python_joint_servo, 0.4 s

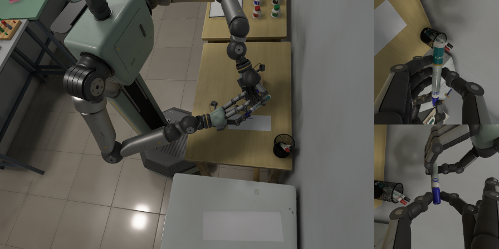R joints 0 25 -29 118 -2 -17 9, 585 -36 249, 84 54 -6, -8 22 97, 8, tips 0 -14 144, 23 89 140, 0 12 146, -23 84 143. L joints 62 41 -68 110 -51 -34 -68, 620 39 235, 57 -45 -69, 69 -19 70, 10, tips 0 15 144, 23 -13 146, 0 -13 146, -23 -12 146. Torso joints 763. Base. Camera 735 -518 1180, -34 34 -88, 90 40 -19
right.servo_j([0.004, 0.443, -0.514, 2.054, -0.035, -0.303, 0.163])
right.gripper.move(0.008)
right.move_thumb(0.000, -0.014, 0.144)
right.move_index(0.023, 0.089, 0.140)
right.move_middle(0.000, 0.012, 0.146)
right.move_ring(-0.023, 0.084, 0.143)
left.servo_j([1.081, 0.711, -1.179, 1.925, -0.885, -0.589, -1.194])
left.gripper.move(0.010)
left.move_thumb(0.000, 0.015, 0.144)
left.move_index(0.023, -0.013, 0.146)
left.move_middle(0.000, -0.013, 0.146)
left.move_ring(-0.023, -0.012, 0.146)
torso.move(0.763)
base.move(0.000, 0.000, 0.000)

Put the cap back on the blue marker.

right.gripper.move(0.000)
right.move_thumb(0.000, 0.007, 0.134)
right.move_index(0.023, 0.090, 0.140)
right.move_middle(0.000, -0.019, 0.128)
right.move_ring(-0.023, 0.088, 0.141)
left.servo_j([1.071, 0.716, -1.172, 1.925, -0.880, -0.574, -1.178])
left.gripper.move(0.000)
left.move_thumb(0.000, -0.012, 0.129)
left.move_index(0.023, 0.002, 0.140)
left.move_middle(0.000, 0.003, 0.139)
left.move_ring(-0.023, 0.004, 0.138)
